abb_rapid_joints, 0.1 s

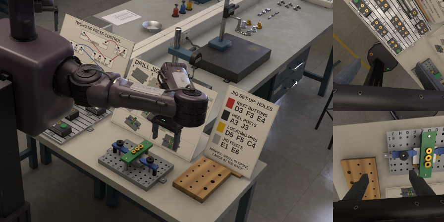R joints 101 79 -112 122 -78 -4 137, 367 -336 192, 1 1 -100, 8 100 1, 80. L joints 166 49 -136 124 -83 46 -172, 367 248 454, 0 0 -100, 64 -77 0, 110. Torso joints 875. Base. Camera -858 -992 1274, 73 39 -57, 52 -85 8
T_ROB_R: MoveAbsJ [100.7,78.9,-112.0,121.7,-78.4,-4.5,136.8], vmax, fine, tool0;
T_ROB_R: g_MoveTo 80.4;
T_ROB_L: MoveAbsJ [165.9,48.6,-136.1,123.6,-83.2,45.6,-172.2], vmax, fine, tool0;
T_ROB_L: g_MoveTo 110.0;
Set_torso [874.9];
Set_base [0.0,0.0,0.0];

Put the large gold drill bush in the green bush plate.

T_ROB_R: MoveAbsJ [100.8,79.7,-111.8,121.3,-79.3,-4.4,135.7], vmax, fine, tool0;
T_ROB_L: MoveAbsJ [165.8,48.6,-136.2,123.5,-83.1,45.5,-172.2], vmax, fine, tool0;
Set_base [0.2,0.0,0.0];
